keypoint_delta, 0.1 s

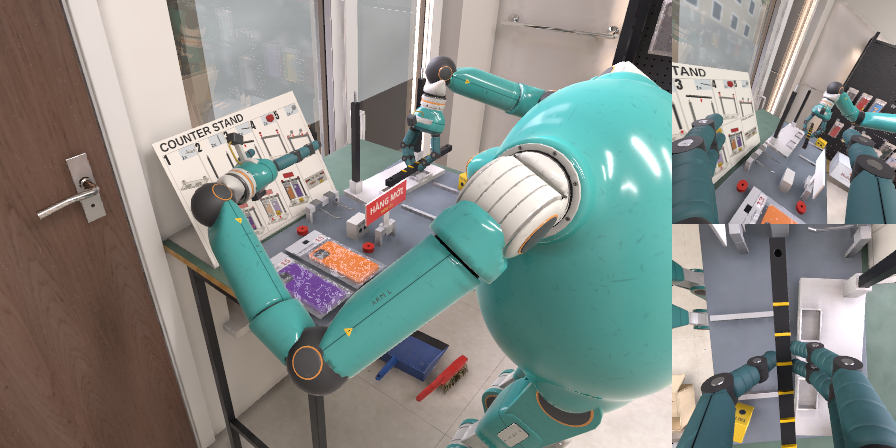R 191 605 1175, -21 96 -18, -73 -3 68, 10, tips 0 -14 145, 12 13 146, -12 13 147. L -120 435 909, 37 7 93, 89 -32 -33, 126, tips 0 75 145, 12 -74 147, -12 -74 147. Base. Camera 713, -2 55 83, 100 3 0

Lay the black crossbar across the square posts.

R491451512491500506506500493t500525487i500481491m500479490 L500501500500499500500500500 B500500500
